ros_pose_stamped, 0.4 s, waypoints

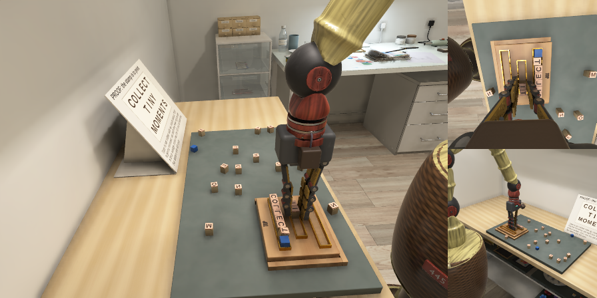R 426 -181 70, 0 0 -100, 93 -36 0, 19. Camera 703 157 472, -30 -80 -53, -93 38 -5
pose: {position: {x: 0.4263, y: -0.1806, z: 0.0704}, orientation: {x: 0.824, y: 0.567, z: -0.002, w: 0.001}}
gripper: {position: 0.0193}

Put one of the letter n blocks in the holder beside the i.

pose: {position: {x: 0.4270, y: -0.1823, z: 0.0842}, orientation: {x: 0.825, y: 0.565, z: -0.002, w: -0.001}}
gripper: {position: 0.0229}
